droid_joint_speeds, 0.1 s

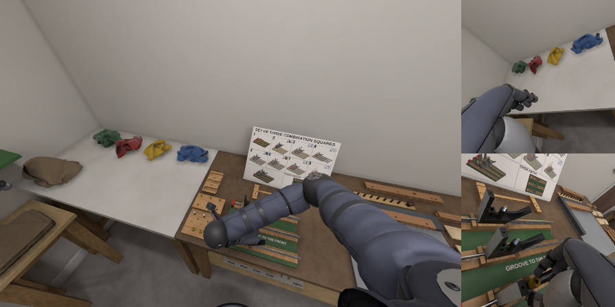R joints 59 20 -106 106 47 -115 172, 365 -138 79, 1 -7 -100, 22 -97 7, 11, tips 14 29 124, 15 66 125, 7 44 66, -10 40 60, -22 41 53. L joints 103 97 -69 133 91 -87 37, 372 371 479, 0 0 -100, -100 0 0, 96, tips 15 12 123, 21 -106 124, 4 -106 125, -13 -107 122, -28 -104 102. Torso joints 891. Base. Camera 131 -19 747, 72 -18 -68, -24 -97 0

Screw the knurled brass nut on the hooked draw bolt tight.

[0.51, 0.08, -0.91, 0.64, -0.72, 0.54, -0.84, 0.89, 0.000, 0.000, 0.000, 0.000, 0.000, 0.000, 0.000, 0.000, 0.000, 0.000, 0.000, 0.000, 0.002, 0.005, 0.021, 0.00, 0.01, 0.00, 0.01, 0.00, 0.01, 0.00, 0.00, 0.000, 0.000, 0.000, 0.000, 0.000, 0.000, 0.000, 0.000, 0.000, 0.000, 0.000, 0.000, 0.000, 0.000, 0.000, 0.002, 0.000, 0.000, 0.00]
